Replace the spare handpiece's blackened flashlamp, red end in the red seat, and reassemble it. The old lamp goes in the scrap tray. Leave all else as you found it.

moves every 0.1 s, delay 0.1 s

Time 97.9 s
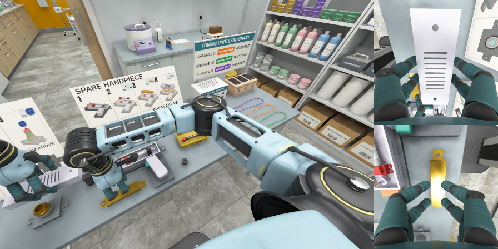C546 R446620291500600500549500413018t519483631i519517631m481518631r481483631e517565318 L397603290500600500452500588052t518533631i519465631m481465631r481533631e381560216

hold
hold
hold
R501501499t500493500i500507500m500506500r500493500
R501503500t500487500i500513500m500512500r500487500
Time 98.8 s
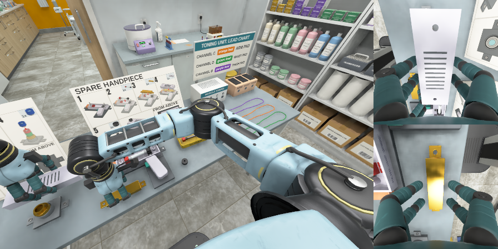C546 R446623291500600500549500413044t519470631i519530631m481529631r481470631e517566318 L397603290500600500452500588052t518533631i519465631m481465631r481533631e381560216

R501510500
R501514500
R501515500
R501513499
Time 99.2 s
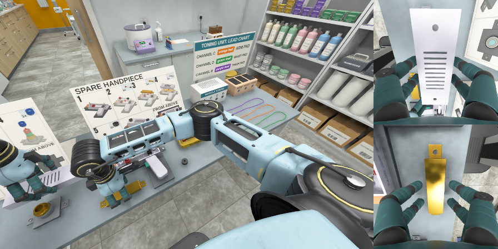C546 R445627291500600500549500413044t519470631i519530631m481530631r481470631e517567317 L397603290500600500452500588052t518533631i519465631m481465631r481533631e381560216

R501508499
hold
R501501500
hold
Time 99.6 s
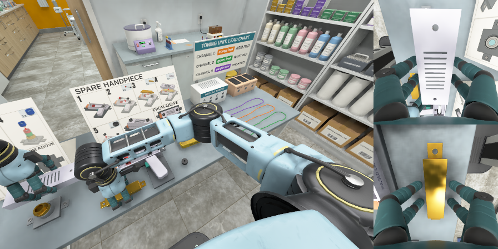C546 R445629291500600500549500413044t519470631i519530631m481530631r481470631e517568317 L397603290500600500452500588052t518533631i519465631m481465631r481533631e381560216

hold
Rt500511500i500488500m500488500r500512500
hold
Rt500506500i500495500m500495500r500505500
Rt500503499i500494498m500494498r500506498
Rt500508497i500487495m500486495r500513495
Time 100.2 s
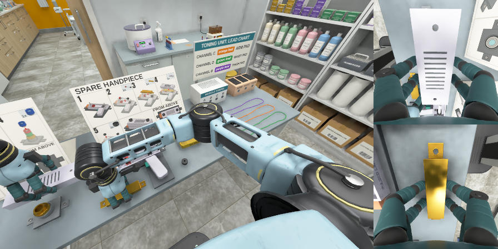C546 R445629291500600500549500413029t519477631i519523631m481523631r481477631e517568317 L397603290500600500452500588052t518533631i519465631m481465631r481533631e381560216

Rt500512496i500480493m500480493r500520493
R502494500
R502483502i500482494r500518494
R503470510
R505457523
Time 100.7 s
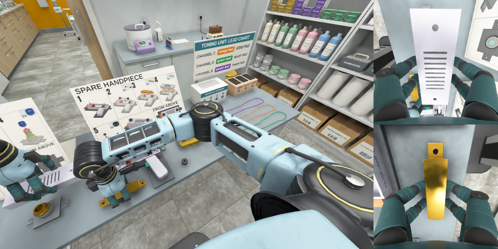C546 R446623292500600500549500413029t519478630i519523631m481522631r481478631e518567318 L397603290500600500452500588052t518533631i519465631m481465631r481533631e381560216

R508453539
R511456554
R513467564
R513480568
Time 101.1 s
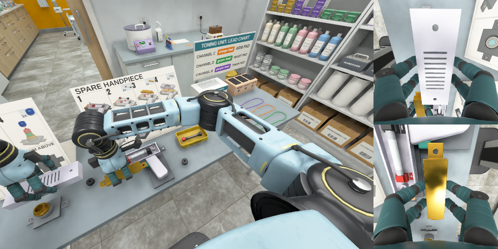C546 R448611307500600500549500413029t519478630i519523631m481522631r481478631e524559322 L397603290500600500452500588052t518533631i519465631m481465631r481533631e381560216

R512493559
R509503544
R506507527
R504506512
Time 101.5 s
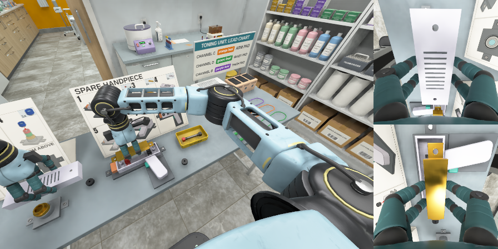C546 R451610324500600499549499413029t519478630i519523631m481522631r481478631e528558324 L397603290500600500452500588052t518533631i519465631m481465631r481533631e381560216

hold
hold
hold
R501501500
